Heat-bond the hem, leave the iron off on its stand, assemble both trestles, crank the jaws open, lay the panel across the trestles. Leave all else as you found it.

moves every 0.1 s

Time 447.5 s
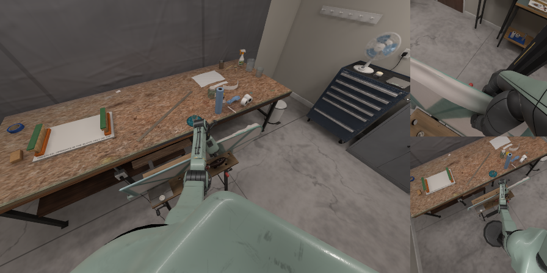C550 R513706395501589546549539422014t521548647i528576651m506586648r484578646e491640306 E440550

Rt503528488r500499500
hold
Rt503528487i498477492
Rt502522490i498478493r500501500
Rt500502498i499492497m500501501r500505500
Rt499482501i500508499m500502502r500510500
Rt499476501i500512499r500510500
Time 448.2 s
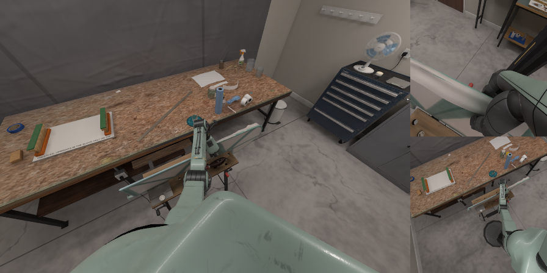C550 R513706396501589546549540423019t520543647i527576650m506588649r484583646e491640305 E440550

Rt499476501i500515499
Rt500489501i500507500
Ri500501500
Rt500501500
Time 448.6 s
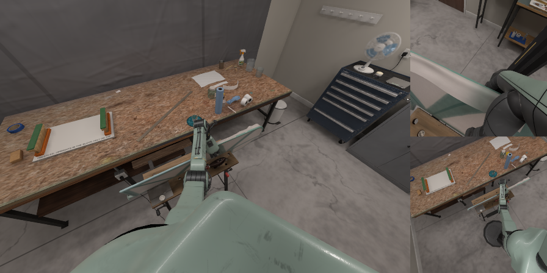C550 R513706396501589546550540423048t519522649i527590650m505589650r484589646e491641305 E440550

hold
Rt500501500
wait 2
Rt500502500i500498500m500497500r500497500
Rt500505500i500495500m500494500r500494500
Rt500505500
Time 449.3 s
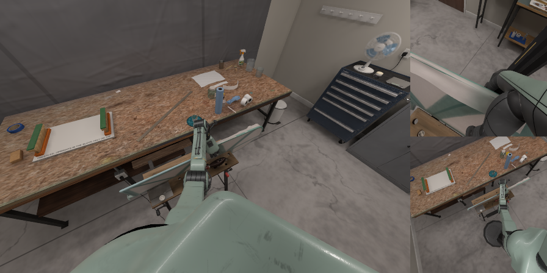C550 R513706396500589546550540423040t519527649i527586650m505585650r484585646e491641305 E440550

Rt500505500i500495500m500500499r500494500
Rt500505500i500495500r500494500
Rt500505500i500498500r500494500
Rt500505500i500501500r500494500
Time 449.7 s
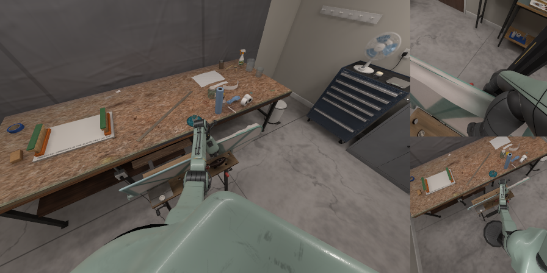C550 R513706396500589546550540423032t520533649i527581650m505586649r484578646e491641305 E440550

Rt500505500r500494500
Rt500505500r500500499
Rt500505500
Rt500505500
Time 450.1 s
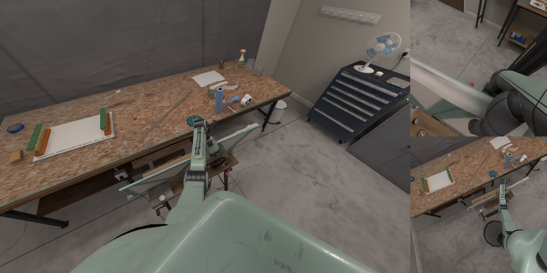C550 R513706396500589546550540423027t520539649i527583650m505586649r484577645e491641305 E440550

Rt500505500
Rt500505500
Rt500505500
Rt500504500
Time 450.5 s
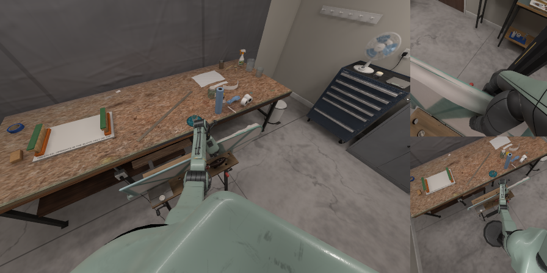C550 R513706396500589546550540423021t520545649i527583650m505586649r484578645e491641305 E440550

Rt500504500
Rt499505500
hold
Rt500507497i500495499m500498500
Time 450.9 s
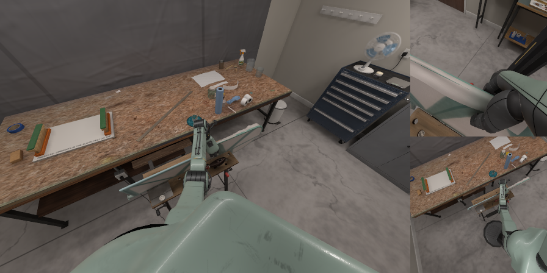C550 R513706396500589546550540423017t519548649i527583650m505586649r484579645e491641305 E440550

Rt502520492i500486497m500493499r500498499
Rt504531485i500480495m500490498r500496499
Rt504531485i499481495m500491498
Ri499481494m500494498
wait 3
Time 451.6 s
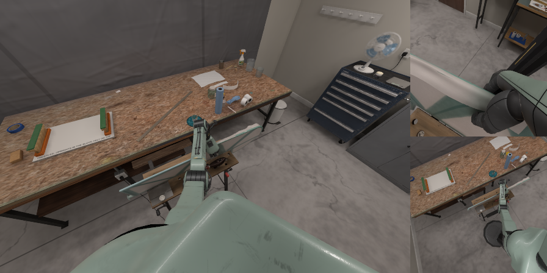C550 R513706395501589546550539423009t520552648i527580650m505580649r483579645e491640305 E440550

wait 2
R498499503500501499500
R497499505499501499500
R496498507498500499500
R496498506498500499500
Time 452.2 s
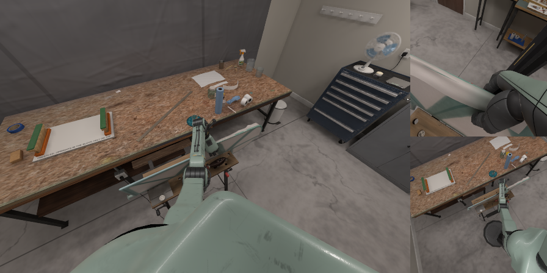C550 R512706397502590544550537422009t519552648i527580650m505580649r483579645e490637309 E440550

R496499506
R497499505499501499500
R498499503
R499499501500500500500
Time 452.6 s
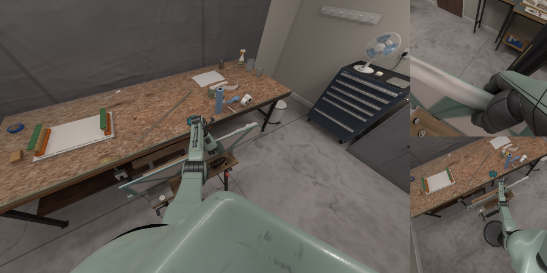C550 R511706399504591542550534421009t519552648i527580650m505580649r483579645e489633313 E440550

Rt503518491i500487496m500497499r501498499
Rt501495499i500497499m500501500r500502500
Rt500481501i500503500m500503501r500505500
R500499500t500477501i500505500m500504501r500506501
